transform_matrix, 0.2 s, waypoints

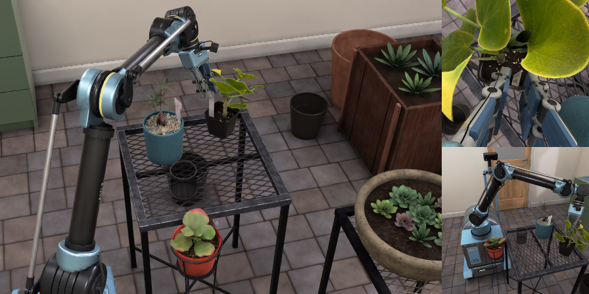R 766 588 929, 28 -32 -91, -75 -66 0, 20. Camera 323 -1049 2165, 22 72 -66, 96 -27 3
matrix: 0.599 -0.751 0.278 0.766 -0.680 -0.661 -0.319 0.588 0.423 0.002 -0.906 0.929; gripper: 0.020

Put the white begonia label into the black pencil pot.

matrix: 0.600 -0.750 0.278 0.768 -0.679 -0.661 -0.319 0.584 0.423 0.002 -0.906 0.918
